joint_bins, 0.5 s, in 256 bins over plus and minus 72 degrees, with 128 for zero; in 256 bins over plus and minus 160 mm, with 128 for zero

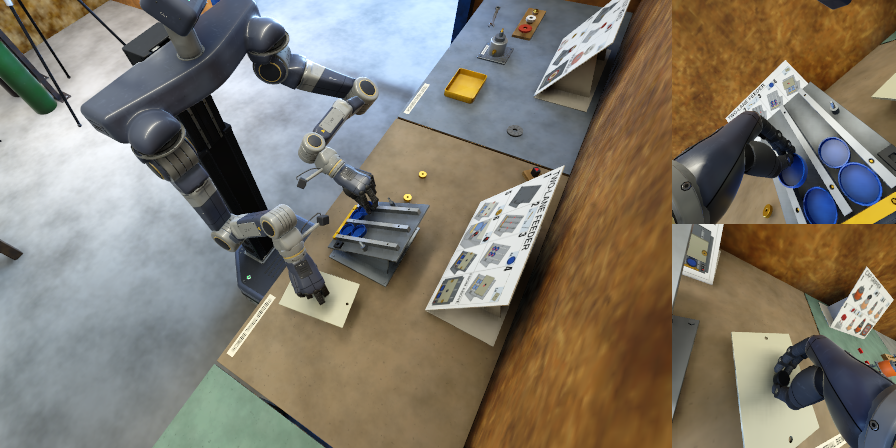R joints 7 20 -11 109 -17 -94 29, 502 -244 87, 4 0 -100, 86 -51 4, 17, tips 15 30 124, 25 60 125, 7 64 125, -10 43 56, -22 42 51. L joints 30 58 -98 114 -8 -84 77, 506 27 138, 49 0 -87, -87 11 -49, 0, tips 14 -40 124, 24 -50 126, 6 -53 125, -10 -42 56, -22 -41 51. Torso joints 619. Base. Camera 811 -484 1008, -35 41 -84, 84 53 -10

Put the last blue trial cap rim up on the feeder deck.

128 128 128 128 128 128 128 5 128 128 128 128 128 128 128 128 128 128 128 128 128 128 128 128 127 127 125 126 131 129 1 128 128 128 128 128 128 128 128 128 128 128 128 128 128 128 128 128 128 128
